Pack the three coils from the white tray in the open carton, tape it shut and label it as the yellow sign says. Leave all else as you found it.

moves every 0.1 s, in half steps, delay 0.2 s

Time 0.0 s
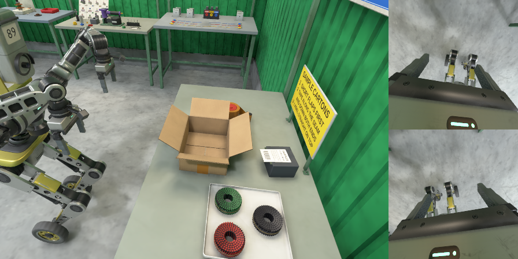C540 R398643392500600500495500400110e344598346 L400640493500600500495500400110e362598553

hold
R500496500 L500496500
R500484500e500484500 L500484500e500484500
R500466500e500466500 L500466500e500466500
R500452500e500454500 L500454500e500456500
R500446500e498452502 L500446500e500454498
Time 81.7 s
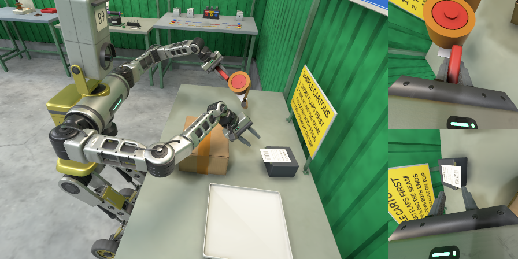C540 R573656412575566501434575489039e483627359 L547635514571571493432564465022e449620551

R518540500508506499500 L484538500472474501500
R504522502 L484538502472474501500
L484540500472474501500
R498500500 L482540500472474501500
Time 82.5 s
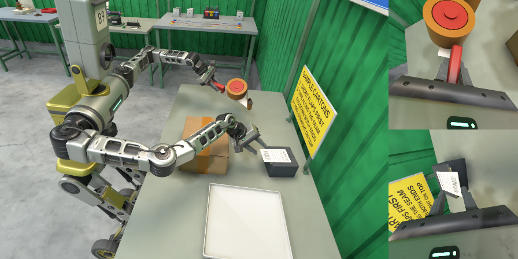C540 R578665411575566502434575499039e483632362 L541652515570571493452540422022e440622554

L487548493472474501500
L489554489472474499500
L492560485474474499500
L495570476474474501500
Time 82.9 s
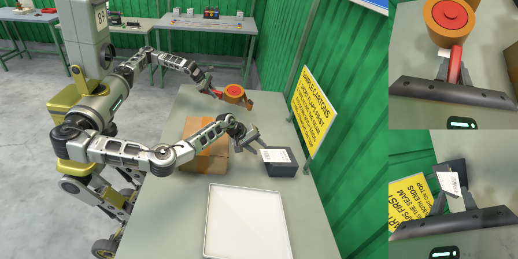C540 R578665411575566502434575499039e483632362 L538664514570571494472520406022e437622554

L497576472474476501500
L499572476478480500500
L500560484486486500500e523510493
L499546492
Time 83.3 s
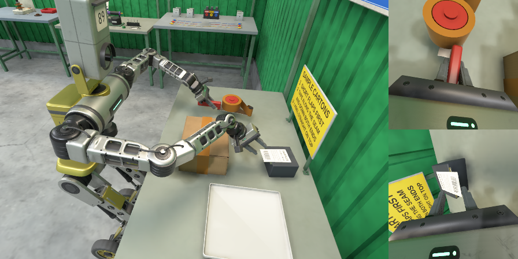C540 R578665411575566502434575499039e483632362 L537678509570571494487504401022e440624554

R500500500 L500532496498498496500
L498520500
L500506500502500498533
L500500500502500500500
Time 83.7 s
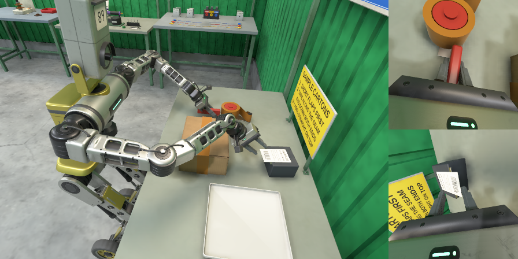C540 R578665411575566501434575499039e483631363 L537689508570571494492499400022e444626552

hold
hold
hold
hold
R506510501499502494500
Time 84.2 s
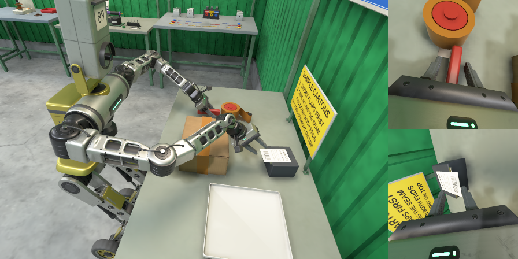C540 R578665411575566502434575499039e483631363 L538689508571571494492500400055e444627552

R515522504501502490500
R523530506501500490500
R528528503499500492500
R526522501
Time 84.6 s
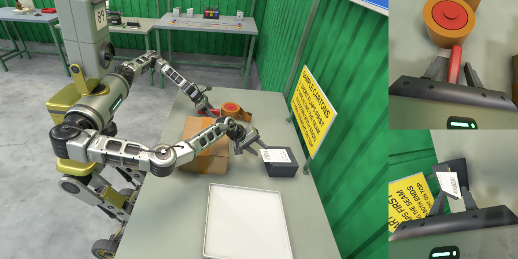C540 R581668412579562501438579499039e482634365 L537689508571571494492500400055e444627552

R522514502
R512500501
R504488502
R500480498
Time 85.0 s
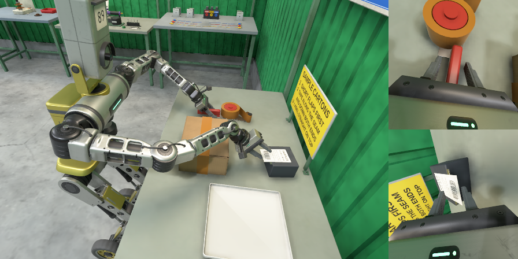C540 R586672412580561501440580499039e482635371 L537689508570571494492500400055e444627552

R500482498
R500490500
R500496500
hold
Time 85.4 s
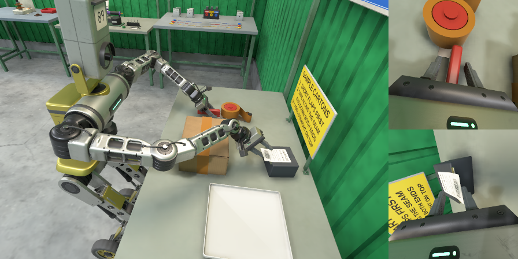C540 R586668412580560501440580499039e483634370 L537689508570571494492500400055e444627552

R500500500500500500461
R500500500
hold
hold
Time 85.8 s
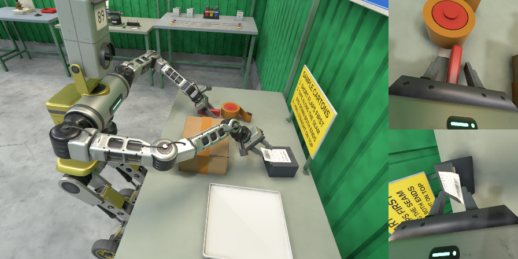C540 R586668412580560501440580499010e483633370 L537689508570571494492500400055e444627552

hold
hold
R496484500e503488492 L496486500
R488466499e502480478 L490468501
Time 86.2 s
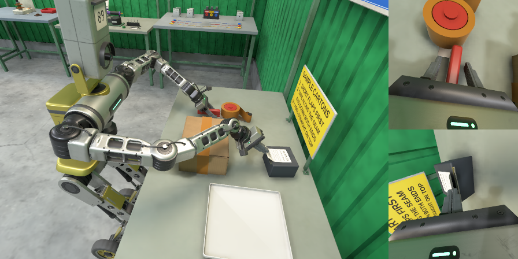C540 R586668412580561501439580499000e483633370 L537689508570571494492500400055e444627552

R482446498e503474474 L484440502
R476438501502498500500e503474470 L478420498500500502496
R464430504502490498500e497476450 L472412483497502506500
R452434503502480498500e493480434 L468414463493504513493
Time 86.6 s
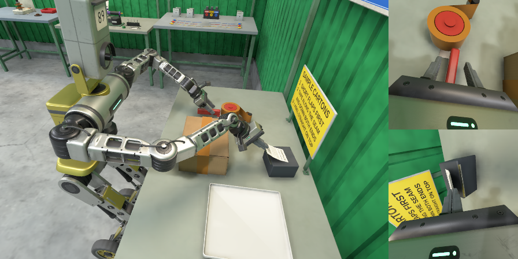C540 R582658412580560502440580499000e483628364 L534677508570571494492500400051e440623554

R444448504504470498500e486490423 L466422443488504517500
R438466507504464496500e479498420 L466430431486506522492
R439476509504462496500 L466438423485506526500
R441482508504462498500 L463444418483506528490
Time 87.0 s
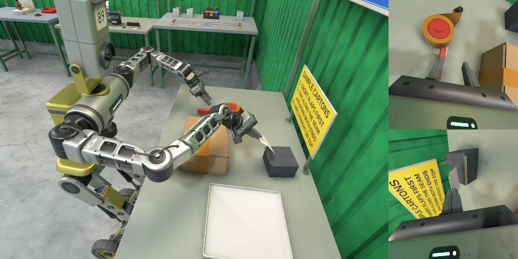C540 R570646413579558518443582489000e480626349 L527660497561578487490491401036e441621554

R441484510506462497500 L460452414483506528500
R441486508506460495500 L460462408483506528489
R439486509504460496500e484508467 L457474404483508528500e565488469
R436488507504462496500e471500451 L455484402483508528492e561486467
